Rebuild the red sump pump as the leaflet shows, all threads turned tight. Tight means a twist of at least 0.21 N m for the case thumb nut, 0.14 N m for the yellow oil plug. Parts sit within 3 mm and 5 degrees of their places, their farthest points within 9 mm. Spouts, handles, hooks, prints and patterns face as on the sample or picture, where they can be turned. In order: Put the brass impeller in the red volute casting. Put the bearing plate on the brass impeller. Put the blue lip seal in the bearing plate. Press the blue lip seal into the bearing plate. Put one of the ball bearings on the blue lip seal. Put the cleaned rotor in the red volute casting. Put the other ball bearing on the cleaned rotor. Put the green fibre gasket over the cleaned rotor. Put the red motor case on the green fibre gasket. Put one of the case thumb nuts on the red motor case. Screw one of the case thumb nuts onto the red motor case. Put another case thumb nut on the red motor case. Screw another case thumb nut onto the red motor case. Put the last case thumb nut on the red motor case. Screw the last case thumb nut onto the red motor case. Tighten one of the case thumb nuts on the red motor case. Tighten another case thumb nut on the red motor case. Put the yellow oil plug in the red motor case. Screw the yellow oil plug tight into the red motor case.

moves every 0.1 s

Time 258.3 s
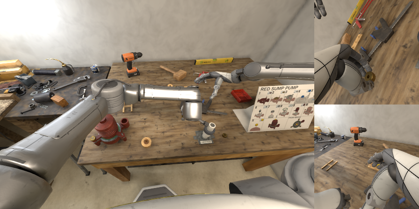C549 R567606369441579483471499596104t508482628i525621630m506621630r488622626e644530284 L544646350481598510460501408019t516466634i526430635m507431635r489453560e458571322

L476469500499481501500t500480493
L476469500500481501500t500480493
L475469501500481501500t500480493
L475469500500481501500t500481493e497474505
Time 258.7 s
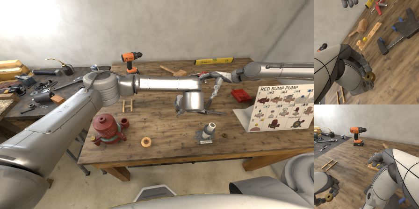C549 R567606369441579483471499596104t508482628i525621630m506621630r488622626e644530284 L532631351479598502491500400019t516466634i526430635m507431635r489453560e454564325

L475470500500482501500t500481493e499468505
L475472501500482501500t500481493e498465504
L473474501500481501500t500481494e497463503
L471477501499481501500t500481494e497465502
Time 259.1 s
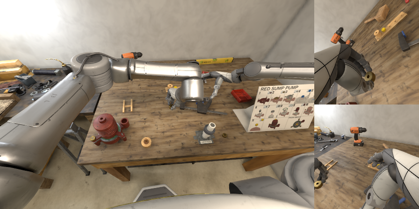C549 R567606369441579483471499596104t508482628i525621630m506621630r488622626e644530283 L522619352479598497518501402019t516466634i526430635m507431635r489453560e452549326

L469481501499481501500t500481494e494466500
L468485501500481500500t500481494e492468499
L466488501500481500500t500481494e490471498
L464491501499481501500t500481494e491476498
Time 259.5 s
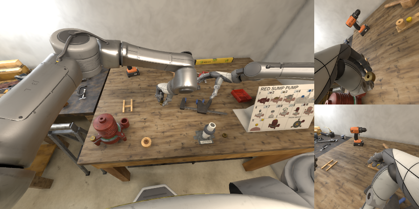C549 R567605369441579483471499596104t508482628i525621630m506621630r488622626e644530283 L508613352481598491545501411019t516466634i526430635m507431635r489453560e448535326

L462494501499481501500t500481494e485483498
L461497501500481500500t500481494e483490499
L461499501499481500500t500481494i498510497e483489498
L461499501499481501500t500481494
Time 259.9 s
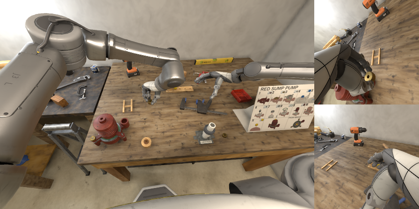C549 R567606369441579483471499596104t508482628i525621630m506621630r488622626e644530283 L494612353484598486566500425019t516466634i526430635m507431635r489453560e440528326

L461499501500482501500t500481494e483495498
L461499501500482500500t500481494e482492497
L461498500500481500500t500481494e481495497
L460498500500481501500t500481494
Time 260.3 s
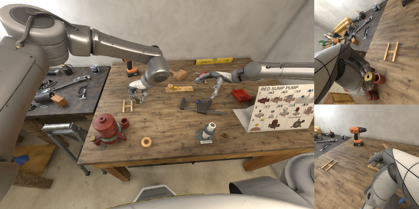C549 R567606369441579483471499596104t508482628i525621630m506621630r488622626e644530283 L476612354489598481586500450019t516466634i526430635m507431635r489453560e430525324

L460499501499482501500t500481494
L460500501500482500500t499481494e479497495
L461499500500481500500t499481494e481494494
L462498500500481500500t499481494e481499495
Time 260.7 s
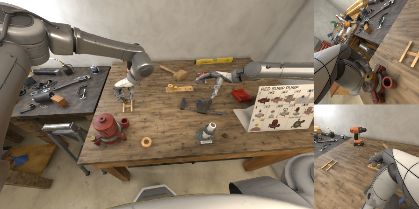C549 R567606369441579483471499596104t508482628i525621630m506621630r488622626e645530283 L461612355494598479596500472019t516466634i526430635m507431635r489453560e420523322

L461499500500482500500t499481494
L461500500500482500500t499481494
L461502500500482501500t499481494
L461506500500482501500t499481494
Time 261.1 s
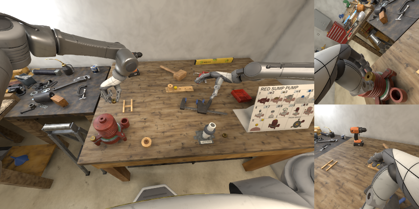C549 R567606369441579483471499596104t508482628i525621630m506621630r488622626e645530283 L443612356500598478600500504020t516466634i526430635m507431635r489453560e409525319

L464512500500483500500t499481494
L471519500500486500500t499481494
L478525499500490500500t499481494
L486527499500494500500t499481494
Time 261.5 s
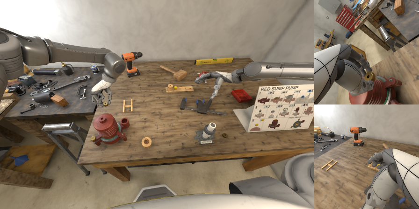C549 R568606369441579483471499596104t508482628i525621630m506621630r488622626e645530283 L430621357505597478597500526020t516466634i526430635m507431635r489453560e402532317

L492527499500497500500t499481494
L497526499t498483495i498509498m500509497
L499524498t499481494i498510497m500510496
L499520498t499480494
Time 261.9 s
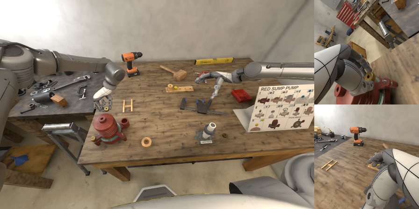C549 R568606369441579483471499596104t508482628i525621630m506621630r488622626e645530283 L428632357506597478596501528020t516467634i525430635m507432635r489453560e402540318

L499515498t498483495i499508498m500508497
L499507499t498481494i499509497m500509496
Lt498487496i499506498m500507497
Lt498487496
